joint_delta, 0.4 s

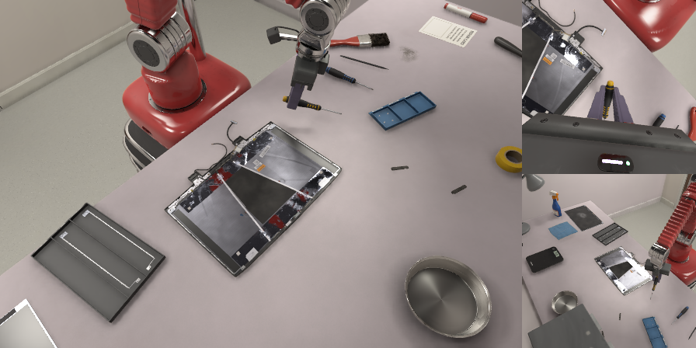R joints -17 8 120 3 65 -16, 370 119 75, -24 -3 -97, -51 85 10, 18. Camera 798 -412 720, -43 39 -82, 74 67 -6

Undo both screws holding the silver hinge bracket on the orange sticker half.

R530524454551561709499
